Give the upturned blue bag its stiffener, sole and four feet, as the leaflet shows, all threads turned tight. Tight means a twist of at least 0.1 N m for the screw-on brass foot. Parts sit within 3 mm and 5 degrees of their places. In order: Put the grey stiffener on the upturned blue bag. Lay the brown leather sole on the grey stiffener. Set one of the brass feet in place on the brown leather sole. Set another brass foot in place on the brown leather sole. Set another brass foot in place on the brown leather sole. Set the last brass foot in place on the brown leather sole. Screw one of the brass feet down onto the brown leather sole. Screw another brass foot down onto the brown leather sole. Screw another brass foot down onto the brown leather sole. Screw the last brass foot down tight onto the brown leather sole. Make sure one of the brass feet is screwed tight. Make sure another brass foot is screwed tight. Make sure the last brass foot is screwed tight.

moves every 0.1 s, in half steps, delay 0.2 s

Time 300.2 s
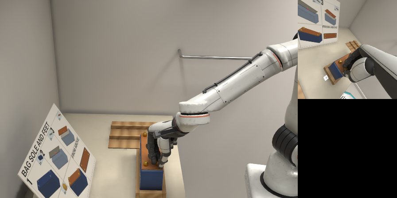C526 R514678493500600500452500588005t521554675i533580677m509581677r486557590l470556581e620570495

R498506503499620497500
R500506504497618496500r500501496l500501497
R501506503497598498500
R501506503498552499500r499501497l500501497
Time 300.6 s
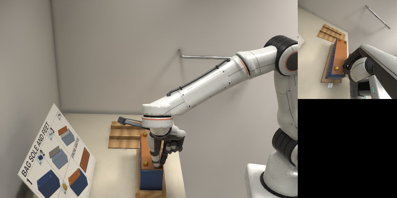C526 R513678493499600501543500590004t521554676i533579678m508580677r486558584l470558576e596576488

R502506501t503521492i498488495m500490495r499502498
Rt503519494i498489496m500491496
Rt503515495i498491497m501493497
Rt501508497i499495498m500496498
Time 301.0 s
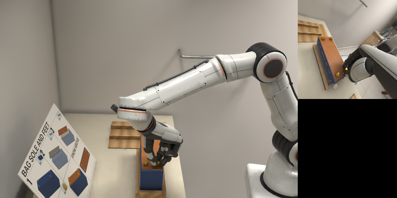C526 R513678494500600500578500563004t521554675i533579678m508580677r486559581l469559573e586581489

R502502501t500501500i500499500m500499500r500499500
R502500501500480500500t499500500i500501500m499501500
R503498499500432500500t500499500i499502500m500502500
R504496500500396500500t500499500i499502500m500502500
R505496498502382501500t500498500i500502500m500503500
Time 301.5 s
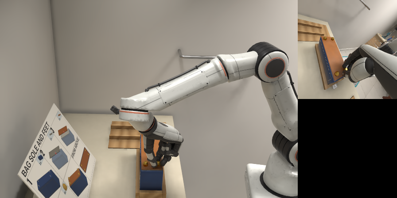C526 R513678494500600500569500572008t521552676i534580678m508581677r486559580l469559573e587581489

R504496500502384501500t500498499i500502499
R504496500502388501500
R504496500502394501500t500503501i500500499m501497501r500498513l501496512
R506496501501400503500t500501502i500502501
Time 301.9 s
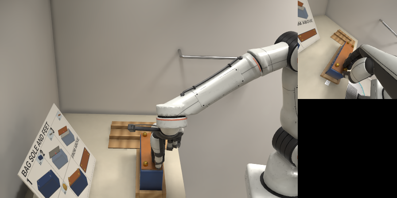C526 R513678493501600500490500599013t521550676i534583678m508584677r486559580l469559573e608572491

R505496503501406503500t500502501i500502501m501496500r500499511l501498510
R503498504500434504500t500505500m501501500
R501504503498476503500t500506500
R500504500499530502500t500502499i500498499m500499499
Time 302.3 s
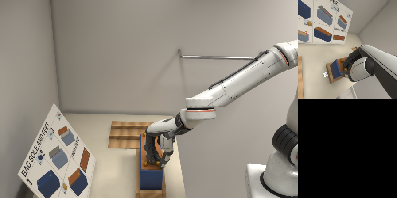C526 R514678493502600501431501572011t522551677i534585678m509582678r486557593l470555584e630569498

R498504499499574502500t501511496i499493498m499492497r500500498l500500498
R496502500499596502500t504521491i498488496m499487494r500500496l501500496
R496502500500606500500t507528489i498487495m499487494r500500496
R495502502498610499500i498487496r500500496l501501496
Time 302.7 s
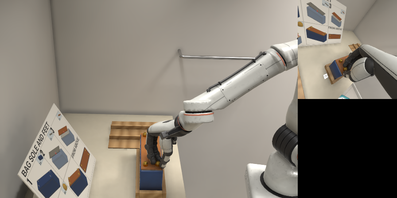C526 R514679493500600500449500586008t516552676i534584678m509579677r486557593l470556584e627569497

R495502502498616499500i497487496r500500496l501501496
R495504502499620497500t511522492m500494498r500501496
R495504504499620497500r500501496l500501497
R495504504498606499500t507515496i499493498m500496499r500500498
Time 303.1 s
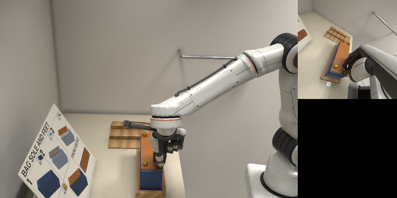C526 R514678493499600500528500596000t513558674i534581677m508574674r486557587l470557578e604574490

R497502505498560499500t502504499i500498499m500499499r500500501l500500501
R499500506499506497500t500499500i500501500m500501500r500499503
R500498504500444500500t500498500m500502500
R501496503502400501500t501498500i500502500m500503500r500500501
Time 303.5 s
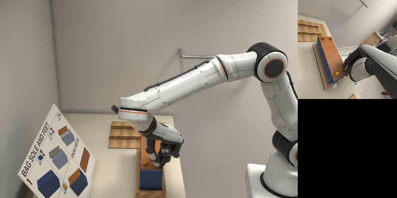C526 R513678493500600500577500564000t512558674i534582678m509574674r486557586l470557577e587581489

R502496501502384501500t501497500i500502500m500504500
R502496501502382501500t501497500i500502500
R502496501502386501500m500504501
R502496501501392503500t509499502i500498500m501506504r500500507l500499506
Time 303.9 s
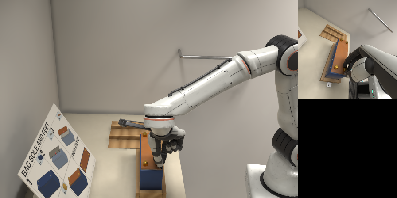C526 R513678493501600500516500599005t513554674i534585678m508576673r486557587l470557578e600575489

R502496501499398502500t508501502i500496500m501503504
R502496501499400502500l500499505
R501502503501428503500t502503501i499501500m500500503
R500506500500468504500t501499500m500499502
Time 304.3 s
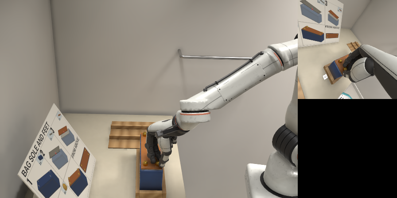C526 R514678494502600500440501580007t520553676i534584678m509578675r486557593l470556584e624569497

R498506499498520503500m500498502
R497508498499568502500m500497501
R496508495500594500500m500496501
R496506495498604499500t502508498i500497499m500498498r499500499
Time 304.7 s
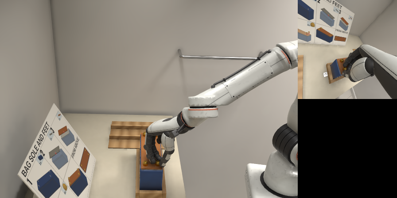C526 R514678494500600500432500573008t521552677i533585678m509577678r486557594l470556584e632569499

R497504498498610499500t503518495i499492498m500494496r500500496l501501497
R496504500500614500500t504528490i498488496m499490494l501501496
R495504502500618500500t504528490i498489496m499489494r500500496
R495506504498620499500i498488496m499490495r500500496l501501496
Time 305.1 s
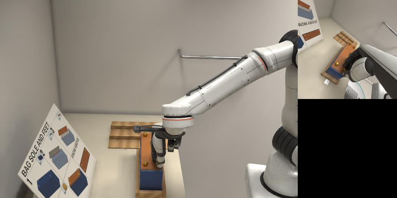C526 R514678493500600500503500600005t520553676i533583678m509575677r486557592l470556583e611572492

R496506507499614497500t504518494i498491497m500496499l500500498
R499504506499570497500t503505498i499497499m500502501r500500501l500500501
R502502505499518497500t501498500i500501500m500505502
R502502505500456500500t501497500i500501500m500506502
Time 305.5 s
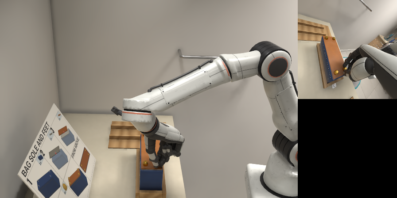C526 R513678493500600500575500566000t518556676i533583678m508569674r486557588l470557579e589580489

R503500504502408501500t501497500i500502500m500507502r500500501
R503498504503388502500t501497500i500502500m501508503
R501496503502382501500t500496500i500504500m501510503
R501496503502388501500i500503500m501511504
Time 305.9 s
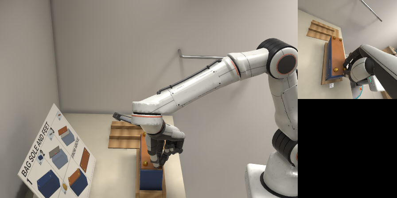C526 R513678493500600499551500586003t519553676i534585678m508569673r486557590l470557581e594578488

R502498501502392501500t502500501i500499500m501509505r500500503l500499504
R503498499501398503500t502504501i500496500m501502503
R503498502501400503500m500503501
R502498501500422504500t501505500i500496500m500502500
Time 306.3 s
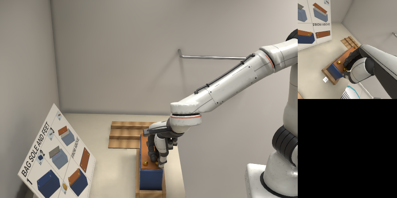C526 R514678494502600500459501591013t520550676i534587678m509581677r486557592l470556583e617570494

R500502500500460504500t500501500i500496500
R500504500498510503500t500504499i500499500m500497500
R497504501497558501500t501514495i499495498m500492497r499501497l501500497
R496504500499590502500t503524491i498491496m499487495r500500496
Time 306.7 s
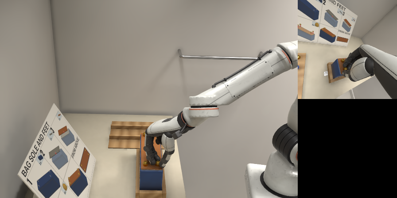C526 R514678494501600501422500563009t521553677i534584678m509582678r486557593l470556585e633569499

R496502500500604500500t505528489i497488495m499488494r500500496l501501496
R494502499500608500500t509528490m499490496r500500496l501501496
R494504499500616500500m500494497r500500496
R495504502498620499500t509519494i498491497m500496498r500501496l500501497
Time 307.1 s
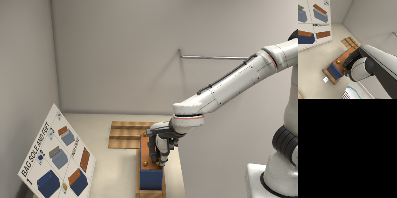C526 R514678494500600500467500595000t514558675i534583677m508574675r486557590l470556582e619570494

R495506504498622499500t509513496i499493498m500498499r500501496l500501497
R494506506499616497500t508509498i499495499m500500501l500501497
R497506505499578497500t508504499i500498499m500502501r499502498
R499506506499534497500t507502500i499498500m501503502r499501501l500499501
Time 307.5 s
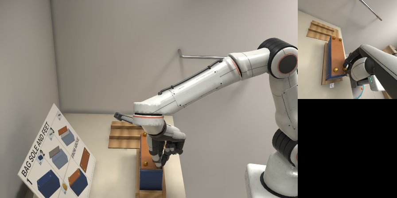C526 R513678493499600500560500580000t514558675i534583677m508574675r486558585l470558577e595577488

R500504504500508500500r499500503l500499503
R500504504
Rt506504499i500498499m500502501r500500503l501499502
Rt505504499
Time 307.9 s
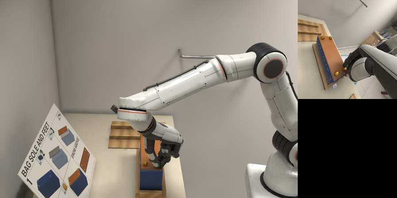C526 R513678493500600500578500563002t515556675i534584678m509575676r486558585l469557577e586581489

R500502504t502502500i500499500m500501500r501500500
R500500504500498500500t500499500i500501500r500500499l500501499
R500498504500462500500
R501496503502416501500t501498500i500502500m500502500r499500499
R501496503503388502500t501498500i500503500m500504501
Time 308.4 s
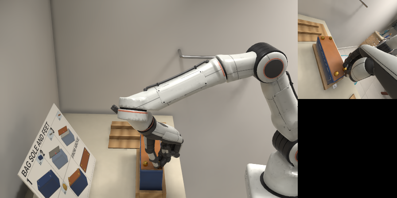C526 R513678493500600500577500563003t515555676i534584678m509575676r486558587l470556579e587581489

R502496501503382502500t501496500i500504500m500506501
R502496501502388501500t501496500i500502500m501507501
R502496501501394503500t506498501m501507503r500499503l501499503
R502496501501398503500t506503501i500496500m500500502r500499508l501498506
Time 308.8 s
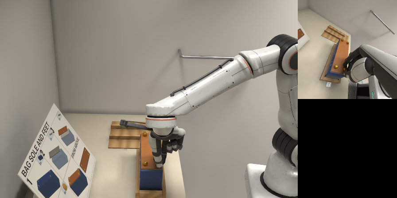C526 R513678493501600500523500597007t515553676i534587678m508576675r485558586l469557578e605573490

R503496502501402503500i500495500
R503498502499416502500t502505500m500499500r500500504
R502502501498452503500t500499500i500495500m500502500
R500504500498498503500t500502499i499499499m500499499
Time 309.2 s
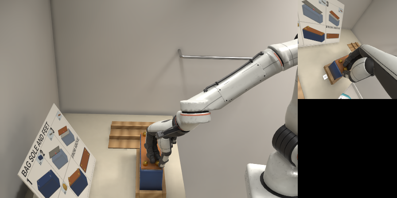C526 R514678494501600501438500579010t521552677i534585678m509581678r486557593l470555584e627569498

R497504501499548502500t501511496i498494498m500493498r500501497l501501498
R496504500499586502500t502522492i498490496m499489496r500500496l501501496
R496504500499604502500t503526490i498487495m499487494r500500496
R496504500498608499500i498489496m499489495r500500496l501501496
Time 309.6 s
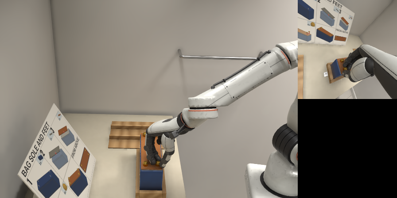C526 R514678494500600500432500574008t521553676i534584678m509581677r486557593l470555584e630569498

R495504502499614497500t504524491m500492496r500500496l501501497
R496506503499618497500t504518494i498492497m500498500r500501496l501501497
R497508505498620499500t503513496i498494498m501502502r500501496l500501497
R499508506498622499500t503508498i499496499m501504502
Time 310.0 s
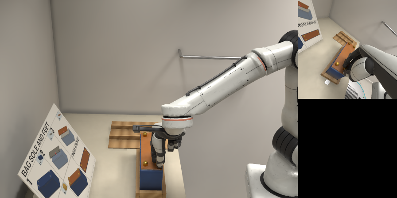C526 R514678493499600500504500600000t520556675i534582677m508574674r486557588l470557579e607572491

R499506506499592497500t501504499i499498500m500502501r500500499l500500499
R500504504499540497500t500501500i501500500m499500500r500499502l501499502
R502502505500480500500t500500499i500501500m500501500
R503500504500424500500t500499499i500502499m500502500
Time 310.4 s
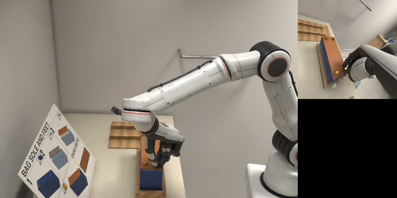C526 R513678493500600500575500566001t520555676i534582677m508574674r486558584l469558576e588581489

R503498502501392498500i500503500m501504501
R503498502502384501500t500499500i500503500m500505501
R502498501502386501500t500499500m500506501
R503498499502390501500i499500500m500506502
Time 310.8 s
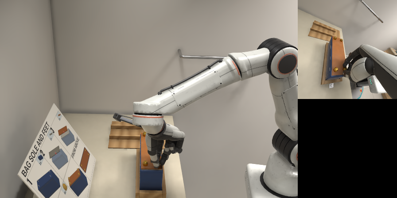C526 R513678493501600500539500592004t520553675i534584677m508573673r486557587l470557578e597576489

R503498502501396503500t502497501i499497501m501504504r500500507l500499507
R503496502501400503500
R503496502499410502500i500497500
R502500501498444503500t501504499i500498499m500501500l500500501
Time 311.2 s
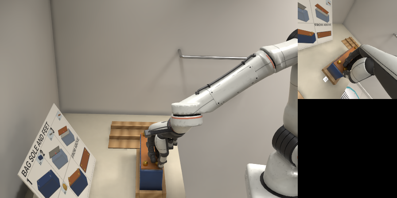C526 R514678493502600500466500594009t520552675i534586677m508579675r486557587l470557578e621570495

R500504500498488503500t501514496i499493498m500496498r500501497l501500497
R498504499499540502500t502524492i498489496m500492496r500500496
R497504498499582502500t502523491i498488495m500490495r500500496l501501496
R496504500499602502500t503521492i498487495r500500496l501501496
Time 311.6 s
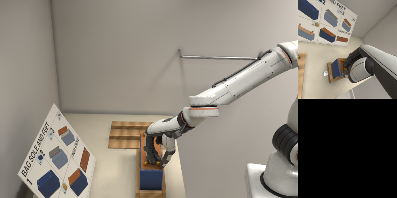C526 R514678494501600501422500563009t522551676i534584678m509580677r486557593l470556585e633569499

R496504500497608501500t503521492m499490496r500500496
R495504502498612499500r500500496l501501497
R495504502499616497500t503522492r499501496l500501497
R495506504499620497500t503520493i497491497m500495498r499501496l500501497
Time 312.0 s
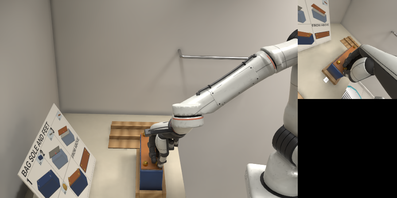C526 R514678493499600500480500598004t521555675i534582677m509579676r486557587l470557579e615571493

R497508505498620499500t503514495i498493498m500501500r499501496l500501497
R499506506498598499500t502508498i499497499m500501500r500500499l500500499
R499504506498552499500t500501500i500499500m500500501r500500502l501499502
R502502505498494499500t500499500i500501500m500501501l501500502
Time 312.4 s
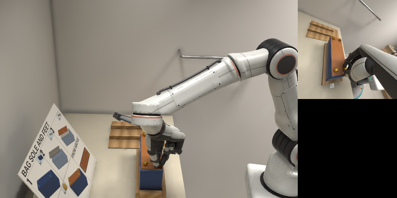C526 R513678493499600500562500579001t521556675i534581677m508574675r486558583l470558575e591579488

R503500504500434500500t500499500r500500502l501500502
R503498502503396499500t500499499i500502499m500504500
R502498501502386501500i500502500
R502498501502386501500t500499499i500502500m500505501
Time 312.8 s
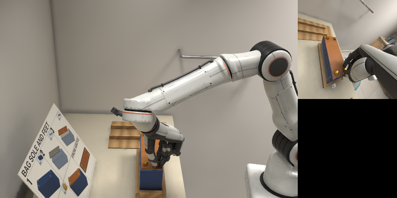C526 R513678493500600499561500579003t521553676i534582677m508573674r486558585l470558577e591579488

R502496501502392501500m500505501
R502496501501394503500t501496502i499499501m501505505r500499509l500497508
R503496502499400502500t501495502i499498501m501502504
R503498502499406502500i500497501m501501503
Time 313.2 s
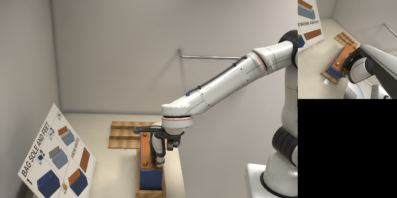C526 R513678494501600500479500598008t521552675i534585677m508577674r486558585l470558577e614571493

R502502501500438504500t500502500i500499500m501501500
R500504500t501513497i499494498m500497498r500501497l501501498
R498504499499530502500t502523493i498490496m500492496r500500496l501501496
R497504498497574501500t503525491i497487495m499490495r500500496
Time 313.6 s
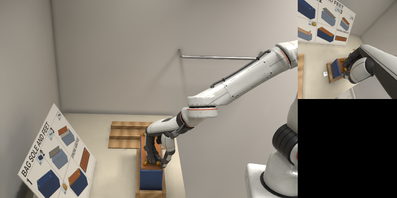C526 R514678494501600501424500565012t521548677i534584679m509579677r486557594l469555585e632569499

R496504500497598501500r500500496l501501496
R496504500498606499500t503522492i497487496m499490496r500500496l501501496
R495504502498612499500t502518494i498489496m500493497r500500496
R496506503500616500500t502513496i499491497m500498500r500501496l500501497
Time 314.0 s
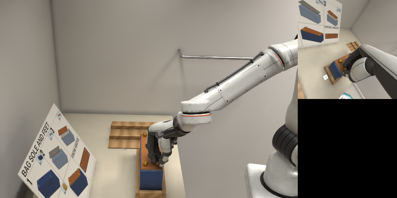C526 R514678493500600500457500590003t521555675i533582678m508576676r486557589l470556581e622570496

R496508503499618497500t502508497i499495498m501503502l500501497
R497508505498620499500t502504499i499498499m501506503r499502498l500501498
R497510505498608499500t502502500i499499500m501507504r499501501l500500501
R497508505499562497500r499501503l500499503
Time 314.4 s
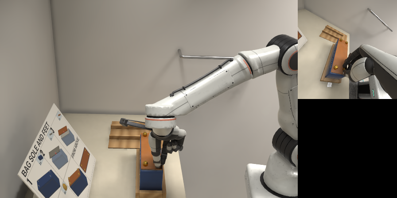C526 R513678493499600500538500593000t521555675i534580677m508572674r487558584l470558576e598576489

R500508504498520499500t501503499i500499500m500505503r500500503
Rr500500503l501499502
R500510504500502500500
Rt502503499l501500501
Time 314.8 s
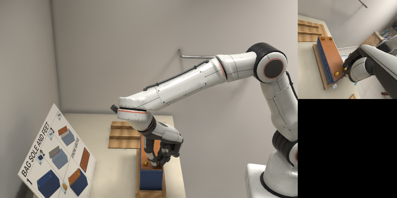C526 R513678493500600500577500564003t520553676i533581678m508573674r486558586l469557578e587581489

hold
R500508504t502502500m500503502
R500504504t500501500i500499500m500501500
R501502503500488500500t500499500i500501500
R501500503500444500500t500499500i500502500m500502500
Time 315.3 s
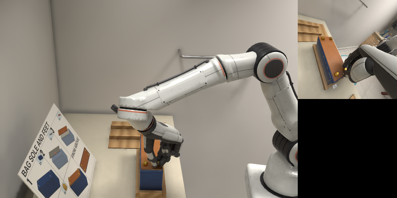C526 R513678493500600500577500563003t520552676i533581677m508572674r486558588l470557580e586581489

R501498503502404501500t500498500i500503500m500503501
R502498501502386501500t500497500i500503500m500504501
R502496501502384501500m500505502
R502496501501390503500m500505502
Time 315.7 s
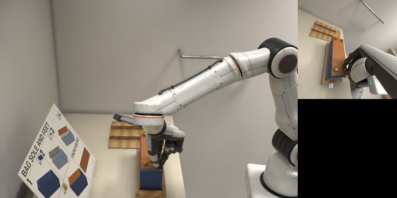C526 R513678493501600500536500593006t519550676i534583678m508572673r486558588l470557580e595577488

R503496502501392503500t502502501i500499501m501507505r500499506l500499505
R503498502501398503500t502504501i500497501m501503504
R503498502501404503500i500496501m501500503
R503500502499430502500t501505500i500494499m501502500r500500501
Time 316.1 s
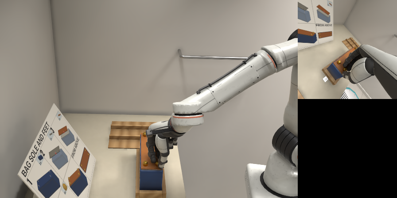C526 R514678494502600500455500589011t520549676i534585678m508579677r486557591l470556582e619570495

R502504501498470503500t500502500i500497499m500500499
R498506499498522503500t501512496i498492496m500495497r500500497l501500498
R498504499497568501500t503521492i497488495m499489495r500500496l501501496
R496502500497594501500t505527489i497485494m499487494r500500496
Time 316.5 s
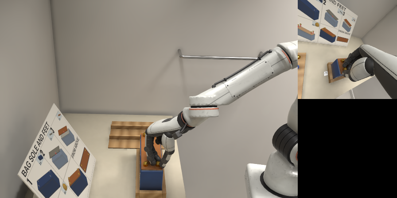C526 R514678494500600501423500564008t521552677i534583679m509580677r486557594l469556585e633569499

R496502500499606502500t508527490m499490496r500500496l501501496
R496504500500612500500t508523491i497486495m500495498r500500496l501501497
R494506503499614497500t509516495i497488496m500502502r500500496l501501497
R494506506499618497500t509509497i497491497r500501496l500501497
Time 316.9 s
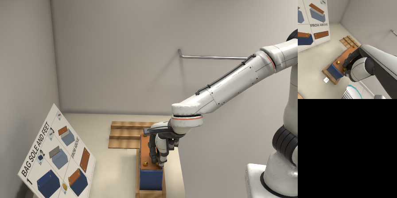C526 R514678493499600500482500598000t517558675i535581678m508570673r486557589l470557580e617570494

R496508507498622499500t509504499i498493498m500504502l500501497
R499508506498614499500t507502500i498496499l500500499
R500506504499572497500t502502500i500498500m500501501r500500501l500500501
R500504504499518497500t499502500i501500500m500500499r500499502
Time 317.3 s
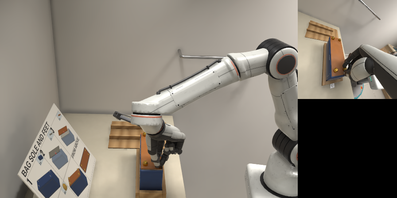C526 R513678493499600500563500578000t518556675i534581678m508570673r486558584l470558576e594578488

R501502503498458499500t499501499i501501499m500501499
R501500503500410500500t500500499i500502499m500502500
R503498502502388501500t500499499i500503500m500503501
R503496502502384501500t501496500i499505500m500509502r500500501l501499501
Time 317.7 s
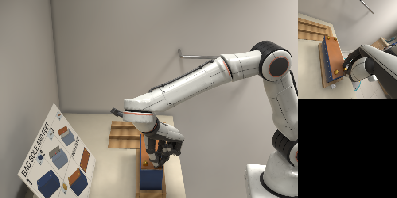C526 R513678493500600499559500580000t517555675i535582678m508570672r486557586l469558577e590580489

R503496502502388501500t502495501m501515505r500500503l500500502
R502498501501394503500t504498502i499498500m502510506r499500508l501498507
R502498501501396503500t504502501m501502503
R503496502501400503500t502504501
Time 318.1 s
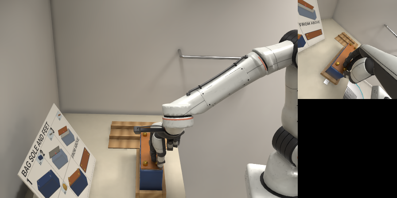C526 R513678494501600500488500599010t518551675i534587678m508578675r487557587l470557578e611571492

R503498502499424502500t501506500i500495500m500501500
R502502501498462503500t500503499i499499499m500498499
R499504502498510503500t501512496i498493498m500493497r500501497l500500498
R497504501499558502500t502521492i497489496m499488495r500500496l500500496
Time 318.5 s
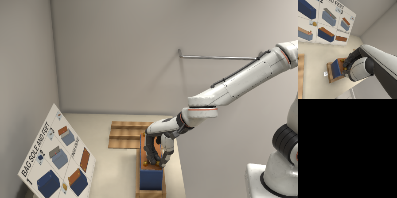C526 R514678494501600501423500564008t522553677i534583678m509582678r486557594l470556584e632569499

R496504500499592502500t504526490i498487495m499487494r500500496l501500496
R496502500499606502500t507527489i498486495m499489495r500500496l501501496
R496504500498610499500t508525490r500500496l501501496
R495506502498612499500t508520493i497489496m500497499r500501496
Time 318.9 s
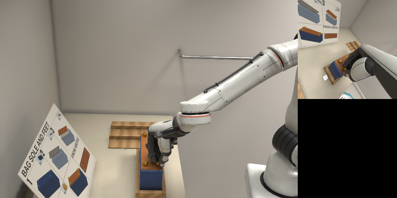C526 R514678493499600500459500591002t518556675i534582677m508576676r486557590l470556581e624569496

R495506504498618499500t507514496i497490497m500502502r500501496l500501497
R494508506499622497500t507509498i498493498m500504503r500501496l500501497
R496508507497618496500t506505499i499495499m501505503r500501498l500501499
R499506506498580499500t502503499i499498499m500502501r500500501l500500501
